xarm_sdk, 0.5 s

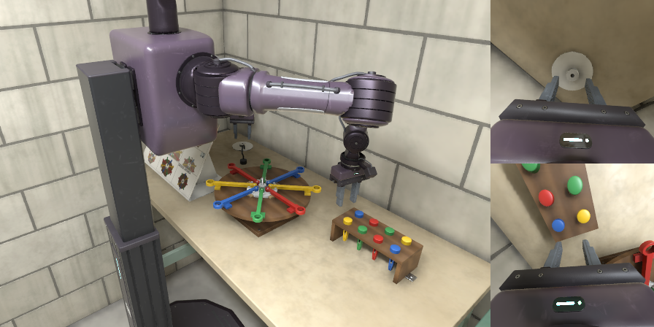R 471 -280 122, 1 0 -100, -98 18 0, 40. L 553 430 54, 0 1 -100, -76 65 0, 52. Base. Camera -287 -877 743, 48 74 -47, 83 -55 -1
right.set_servo_cartesian([471.1, -279.9, 121.8, -179.8, 0.3, -100.4])
right.set_gripper_position(308)
left.set_servo_cartesian([553.5, 430.1, 54.2, 179.8, 0.2, -130.9])
left.set_gripper_position(400)
base.move(0.0, 0.0, 0.0)

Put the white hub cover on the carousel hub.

right.set_servo_cartesian([471.4, -279.9, 121.6, -179.8, 0.3, -100.4])
left.set_servo_cartesian([552.0, 430.0, 19.8, 180.2, -0.1, -130.9])
